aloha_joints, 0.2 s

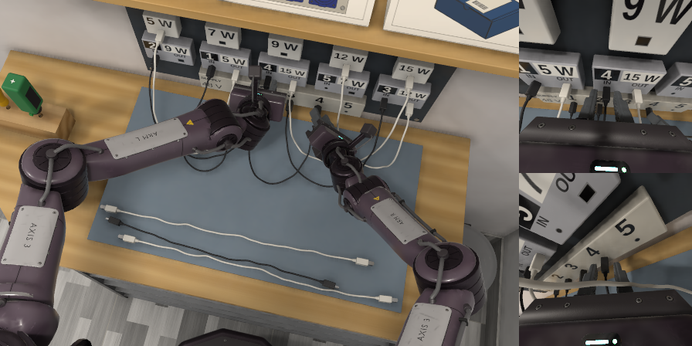R joints 67 22 -120 55 17 -13 -35, 734 -95 95, 82 37 -44, 0 -76 -64, 27. L joints 74 17 -98 67 -24 -46 -64, 735 40 194, 82 0 -58, 0 -100 0, 27. Torso joints 840. Base. Camera 149 -68 1202, 35 7 -93, 21 -98 0
[1.291, 0.295, -1.714, 1.177, -0.415, -0.795, -1.124, 0.24, 1.173, 0.387, -2.100, 0.959, 0.289, -0.222, -0.611, 0.24, 0.840, 0.000, 0.000, 0.000]

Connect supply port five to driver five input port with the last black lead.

[1.295, 0.363, -1.689, 1.334, -0.466, -0.880, -1.086, 0.24, 1.211, 0.493, -2.115, 1.155, 0.313, -0.298, -0.659, 0.24, 0.840, 0.000, 0.000, 0.000]
